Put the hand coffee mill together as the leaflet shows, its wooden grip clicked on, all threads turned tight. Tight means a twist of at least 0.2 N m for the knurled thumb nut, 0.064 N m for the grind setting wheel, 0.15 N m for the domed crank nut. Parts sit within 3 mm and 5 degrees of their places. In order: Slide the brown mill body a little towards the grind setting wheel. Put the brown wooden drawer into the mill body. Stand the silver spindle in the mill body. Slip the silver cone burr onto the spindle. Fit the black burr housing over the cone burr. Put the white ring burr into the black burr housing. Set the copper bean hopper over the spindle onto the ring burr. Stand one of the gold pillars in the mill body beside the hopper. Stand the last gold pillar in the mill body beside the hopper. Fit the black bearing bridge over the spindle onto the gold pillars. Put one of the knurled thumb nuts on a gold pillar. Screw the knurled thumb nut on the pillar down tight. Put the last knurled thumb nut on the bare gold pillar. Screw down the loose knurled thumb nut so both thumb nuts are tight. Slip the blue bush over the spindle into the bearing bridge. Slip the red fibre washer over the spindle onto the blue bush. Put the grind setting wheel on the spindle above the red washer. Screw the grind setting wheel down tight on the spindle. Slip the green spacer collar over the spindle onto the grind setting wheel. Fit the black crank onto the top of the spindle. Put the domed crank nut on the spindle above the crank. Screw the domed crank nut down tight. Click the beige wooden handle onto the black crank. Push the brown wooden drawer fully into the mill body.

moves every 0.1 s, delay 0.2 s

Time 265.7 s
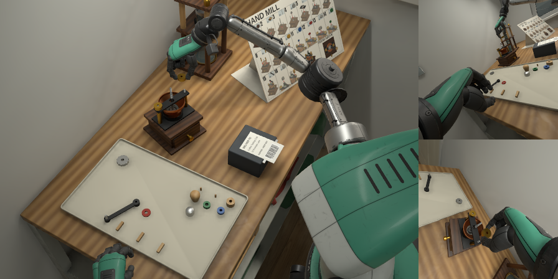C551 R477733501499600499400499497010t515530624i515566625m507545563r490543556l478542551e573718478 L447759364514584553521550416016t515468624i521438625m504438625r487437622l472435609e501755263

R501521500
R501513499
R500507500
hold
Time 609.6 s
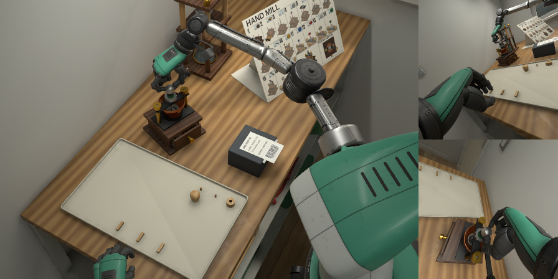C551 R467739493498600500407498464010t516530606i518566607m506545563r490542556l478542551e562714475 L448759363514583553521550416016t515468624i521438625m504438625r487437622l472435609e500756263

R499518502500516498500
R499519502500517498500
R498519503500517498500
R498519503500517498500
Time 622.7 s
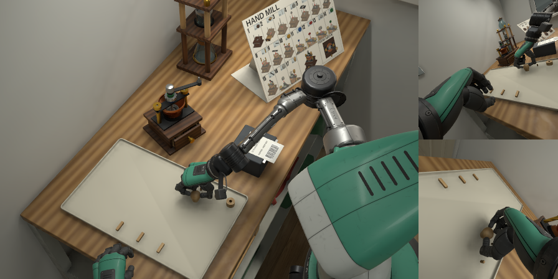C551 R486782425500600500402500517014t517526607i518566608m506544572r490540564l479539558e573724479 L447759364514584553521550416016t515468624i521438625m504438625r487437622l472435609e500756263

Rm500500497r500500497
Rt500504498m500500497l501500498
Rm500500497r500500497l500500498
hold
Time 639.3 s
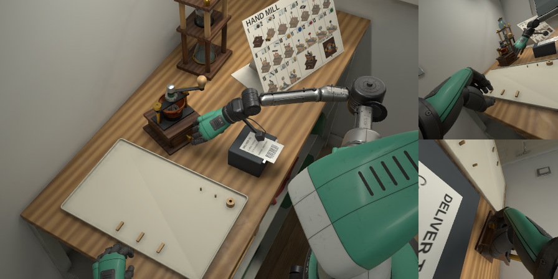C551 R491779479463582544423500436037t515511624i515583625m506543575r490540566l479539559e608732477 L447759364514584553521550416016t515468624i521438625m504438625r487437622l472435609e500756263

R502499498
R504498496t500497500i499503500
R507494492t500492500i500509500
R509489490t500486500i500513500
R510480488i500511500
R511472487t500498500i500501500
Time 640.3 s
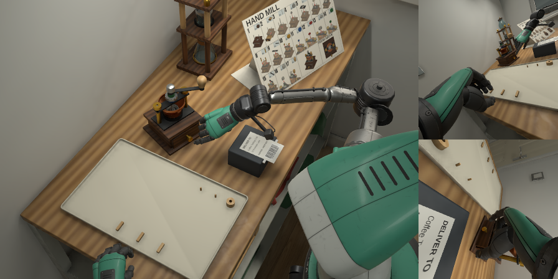C551 R498763471463582544423500436060t515496624i515599625m506543575r490540566l479539559e614733475 L447759364514584553521550416016t515468624i521438625m504438625r487437622l472435609e500756263

R506466492
R504473494
R503483496
R502490498
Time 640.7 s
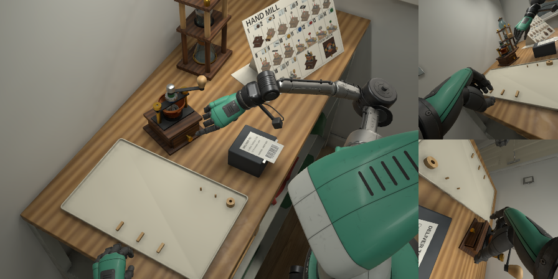C551 R500750468463582544423500436070t515489623i515604624m506543575r490540566l479539559e613732475 L447759364514584553521550416016t515468624i521438625m504438625r487437622l472435609e500756263

hold
R500498500
hold
hold
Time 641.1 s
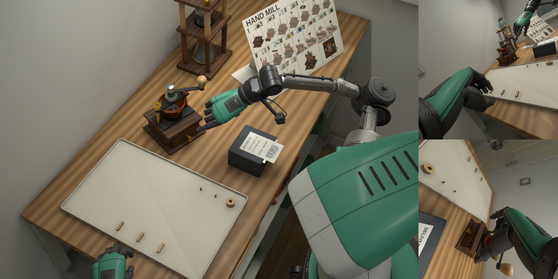C551 R501746467463582544423500436070t515489623i515604624m506543575r490540566l479539559e613732475 L447759364514584553521550416016t515468624i521438625m504438625r487437622l472435609e500756263

hold
hold
hold
hold
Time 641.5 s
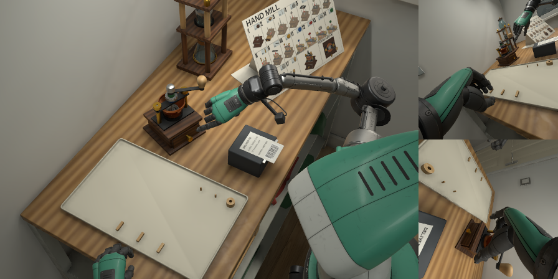C551 R501746467463582544423500436070t515489623i515604624m506543575r490540566l479539559e612732475 L447759364514584553521550416016t515468624i521438625m504438625r487437622l472435609e500756263

hold
hold
hold
hold
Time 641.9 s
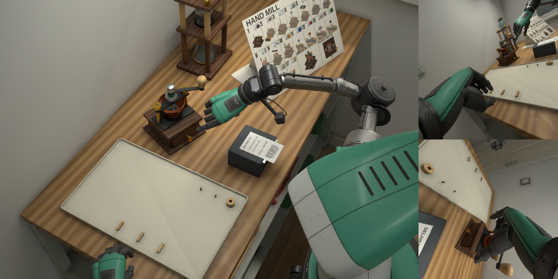C551 R501746467463582544423500436070t515489623i515604624m506543575r490540566l479539559e612732475 L447759364514584553521550416016t515468624i521438625m504438625r487437622l472435609e500756263

done
